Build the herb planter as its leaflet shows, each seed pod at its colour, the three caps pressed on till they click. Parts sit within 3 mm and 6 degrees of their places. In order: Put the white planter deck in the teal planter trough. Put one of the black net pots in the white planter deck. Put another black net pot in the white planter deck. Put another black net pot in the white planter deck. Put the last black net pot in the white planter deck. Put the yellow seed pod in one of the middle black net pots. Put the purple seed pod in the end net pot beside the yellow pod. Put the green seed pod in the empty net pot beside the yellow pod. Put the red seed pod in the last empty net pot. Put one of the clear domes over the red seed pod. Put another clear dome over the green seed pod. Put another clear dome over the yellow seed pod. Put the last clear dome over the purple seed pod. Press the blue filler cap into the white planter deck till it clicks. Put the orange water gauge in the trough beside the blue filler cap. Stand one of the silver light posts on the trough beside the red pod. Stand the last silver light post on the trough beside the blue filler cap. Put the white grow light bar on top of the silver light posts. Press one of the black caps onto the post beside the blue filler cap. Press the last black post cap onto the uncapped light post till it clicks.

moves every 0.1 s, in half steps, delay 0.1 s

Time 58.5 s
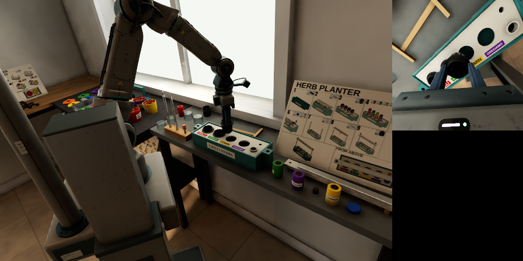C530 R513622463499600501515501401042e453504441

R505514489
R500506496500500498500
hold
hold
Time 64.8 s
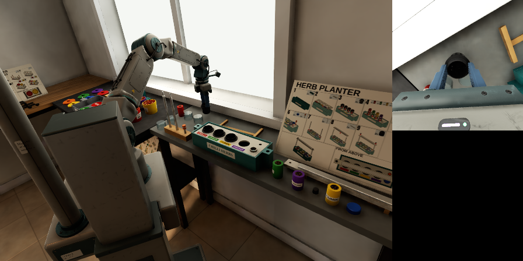C530 R492632544500600500536500407042e444533478

R518450406500508500500
R526460401498508500500
R532470400498508500500
R534478400498506500500
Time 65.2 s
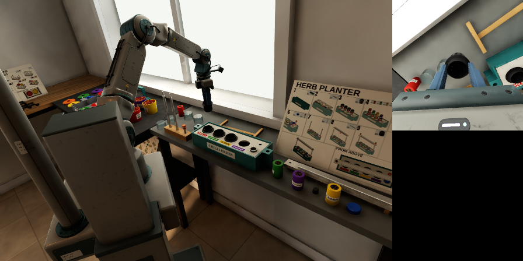C530 R496623523500600500531500405042e443518466

R535484398498506500500
R539490397500508500500
R542494399500508502500
R542496399500506500500
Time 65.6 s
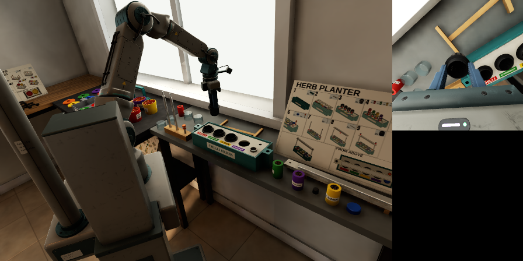C530 R504620502500600500526500403042e446510456

R542498399498506500500
R542500399498508500500
R544500399500508500500
R544502399500506500500
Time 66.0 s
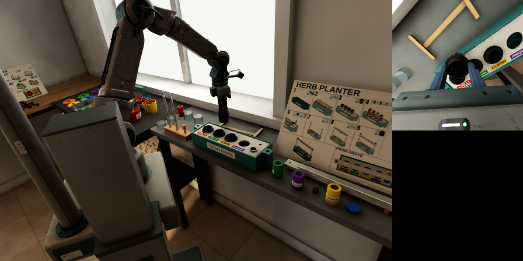C530 R512619481500600500521500402042e451506447

R542502399500506500500
R540506401498506500500
R539510407498508500500
R536516418500506500500
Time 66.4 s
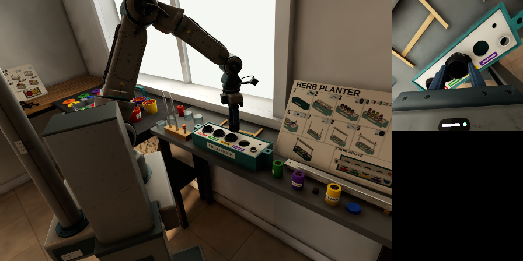C530 R521620459500600500517500401042e457505440

R524520443500504500500
R513522468
R505514489
hold
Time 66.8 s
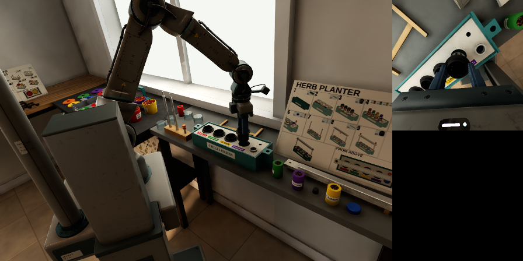C530 R526624449499600500514500401042e462506439

R500500500
hold
R500502500
R500508500
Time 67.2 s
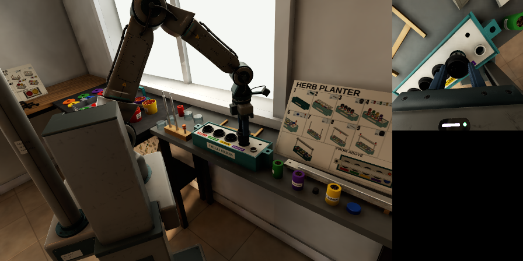C530 R526625449499600500514500401042e462506439

R502516500
R502522500500502498500
R500524500
R498532500500500500500
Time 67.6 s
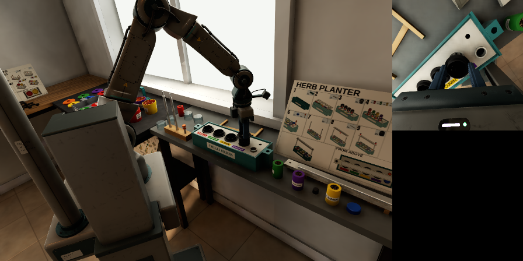C530 R526629449500600500513500401042e464508440

R500538500
R502538500
R502528500
R498514500
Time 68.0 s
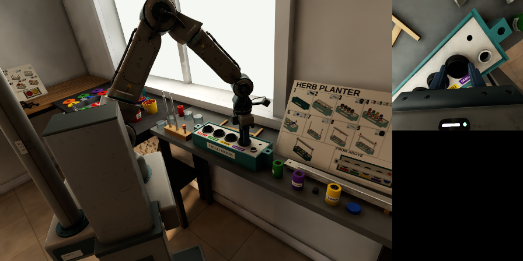C530 R526636449500600500514500401042e468512442

hold
R500502500
hold
R500502500500500500512
hold
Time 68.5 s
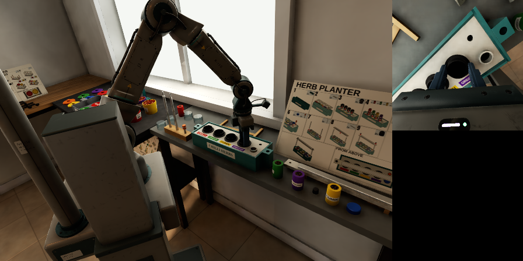C530 R526637449500600500514500401044e468512442

hold
hold
R500496500
R502484498
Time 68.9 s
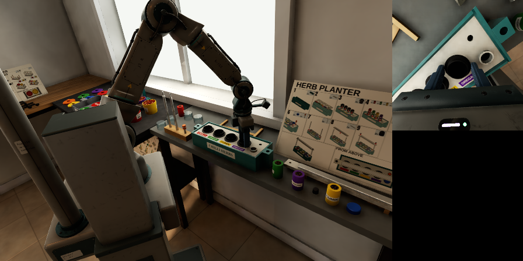C530 R526637449500600500514500401054e468512442

R505470493
R523468469
R544474443
R560482423
